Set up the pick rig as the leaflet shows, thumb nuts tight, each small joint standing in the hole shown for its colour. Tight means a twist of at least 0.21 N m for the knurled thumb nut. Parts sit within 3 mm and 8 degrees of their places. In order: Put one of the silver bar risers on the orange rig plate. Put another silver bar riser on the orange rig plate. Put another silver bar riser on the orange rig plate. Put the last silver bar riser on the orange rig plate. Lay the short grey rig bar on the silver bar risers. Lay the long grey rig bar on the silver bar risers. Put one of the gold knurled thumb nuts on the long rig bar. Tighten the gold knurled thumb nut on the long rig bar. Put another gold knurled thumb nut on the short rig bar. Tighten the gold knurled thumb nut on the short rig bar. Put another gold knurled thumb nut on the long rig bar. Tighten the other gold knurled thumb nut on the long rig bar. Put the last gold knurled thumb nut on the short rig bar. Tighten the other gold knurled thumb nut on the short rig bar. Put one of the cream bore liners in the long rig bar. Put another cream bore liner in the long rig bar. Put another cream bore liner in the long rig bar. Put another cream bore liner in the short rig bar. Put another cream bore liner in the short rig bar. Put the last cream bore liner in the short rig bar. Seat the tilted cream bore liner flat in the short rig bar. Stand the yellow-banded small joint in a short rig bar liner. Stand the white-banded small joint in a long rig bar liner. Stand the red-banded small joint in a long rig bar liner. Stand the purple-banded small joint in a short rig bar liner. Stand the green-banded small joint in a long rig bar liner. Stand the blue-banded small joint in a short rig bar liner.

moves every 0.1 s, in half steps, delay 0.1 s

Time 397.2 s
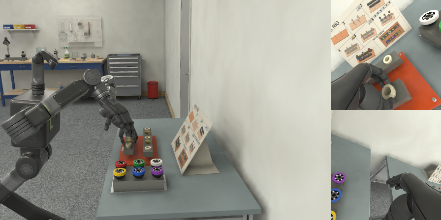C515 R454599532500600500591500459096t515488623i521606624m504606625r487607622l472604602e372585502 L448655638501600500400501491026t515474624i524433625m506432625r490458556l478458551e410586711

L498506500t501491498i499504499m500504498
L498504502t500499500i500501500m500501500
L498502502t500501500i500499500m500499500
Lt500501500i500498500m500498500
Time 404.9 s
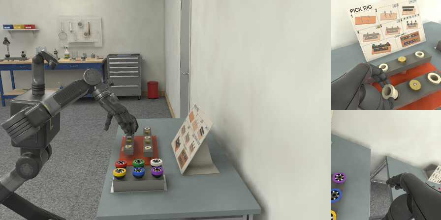C515 R454598532500600500591500459096t515488623i521606624m504606625r487607622l472604602e372585502 L445650673503591459400500493027t515474624i524432625m507432625r490458556l478459551e376596757

L498496490525500501500
L500496490527500501500
L498496490527500501500
L500496490527500503500
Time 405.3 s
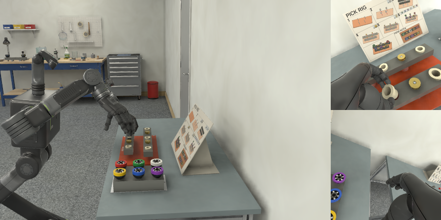C515 R454599532500600500591500459096t515488623i521606624m504606625r487607622l472604602e372585502 L445649672502597477400500493027t515474624i524432625m507432625r490458556l478459551e383592752

L498496490525500501500
L498496492521500502500
L499498494518500500500e526478468
L499496496516500501500
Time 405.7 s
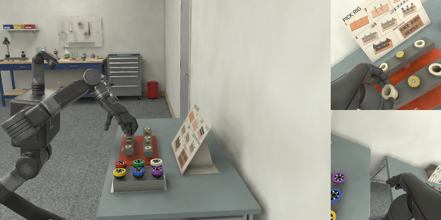C515 R454599532500600500591500459096t515488623i521606624m504606625r487607622l472604602e372585502 L445649670501600492400500493027t515474624i524432625m507432625r490458556l478459551e390588745

L497496496512500500500
L497498496508500500500
L498498498506500501500
hold
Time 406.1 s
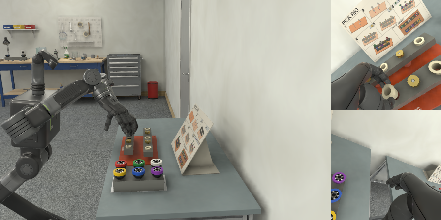C515 R454599532500600500591500459096t515488623i521606624m504606625r487607622l472604602e372585502 L445649670500600500400500493027t515474624i524432625m507432625r490458556l478459551e393586742

L498498500502500500500
hold
hold
L498498502
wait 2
L496498503
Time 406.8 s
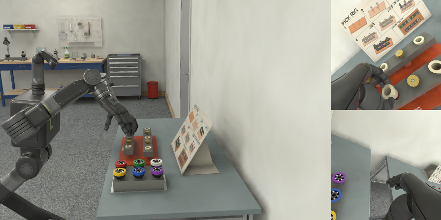C515 R454599532500600500591500459096t515488623i521606624m504606625r487607622l472604602e372585502 L446649670500600501400500493027t515474624i524432625m507432625r490458556l478459551e393586741

L497498505
hold
Lt501486497m499509497r500499499
hold
hold
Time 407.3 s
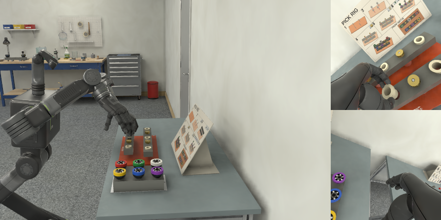C515 R454599532500600500591500459096t515488623i521606624m504606625r487607622l472604602e372585502 L445649670500600501400500493027t515474624i524432625m506432625r490458556l478459551e393586741

L498500500
L498502500
L498506500
L498508502
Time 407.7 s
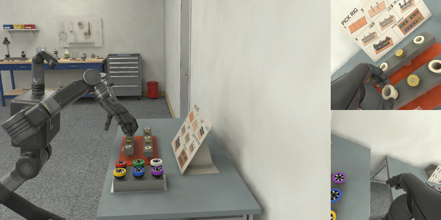C515 R454599532500600500591500459096t515488623i521606624m504606625r487607622l472604602e372585502 L446650670500600501400500493027t515475624i524433625m506433625r490457556l478459551e393586741

L498508502
L496508503
L496510503
L496510501
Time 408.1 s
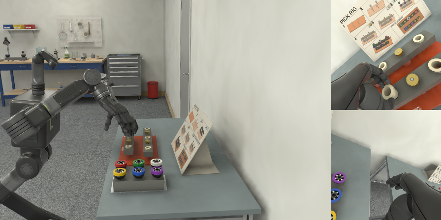C515 R454599532500600500591500459096t515488623i521606624m504606625r487607622l472604602e372585502 L446652670500600501400500493027t515475624i524433625m506433625r490457556l478459551e393587741

L498510500
L498508502
L498508502
L498508502
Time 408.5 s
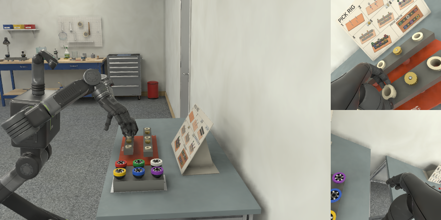C515 R454599532500600500591500459096t515488623i521606624m504606625r487607622l472604602e372585502 L446654670500600501400500493027t515475624i524433625m506433625r490457556l478459551e394589741

L498510500
L498510500
L498506500
hold
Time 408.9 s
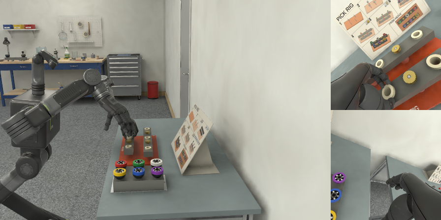C515 R454599532500600500591500459096t515488623i521606624m504606625r487607622l472604602e372585502 L446657670500600501400500493027t515475624i524433625m506433625r490457556l478459551e394590741

hold
Lt501492498i500504499m500504498
L498500502t500501500i500501500m500501500
Li500499500m500499500
Lt500501500i500498500m500498500
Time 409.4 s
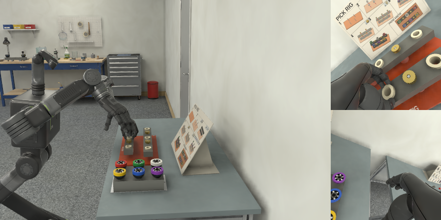C515 R454599532500600500591500459096t515488623i521606624m504606625r487607622l472604602e372585502 L446657670500600501400500493029t515477624i524433625m506432625r490457556l478459551e394590741

Lt500501500i500497500m500497500
Lt500502500i500496500m500497500
Lt500505500i500492500m500494500r500501504l500500502
Lt500504500i500491501l500501503
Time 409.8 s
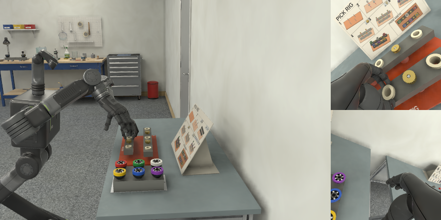C515 R454599532500600500591500459096t515488623i521606624m504606625r487607622l472604602e372585502 L446657670500600501400500493034t515478624i524430625m506430625r490457556l478459551e394590741

Li500492501m501494501r500502507l501502506
Li500499500m501496501l500501504
Li500502500m501498500r500500504
Lm500501500r500500502l500500502
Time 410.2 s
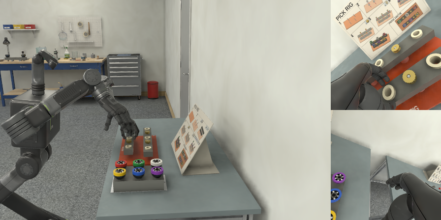C515 R454599532500600500591500459096t515488623i521606624m504606625r487607622l472604602e372585502 L446657670500600501400500493044t515482624i524423625m507423626r490459563l478460556e394590741

Lr500500502
hold
Lr500500502l500500502
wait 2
L496490503
L496478503l501501500
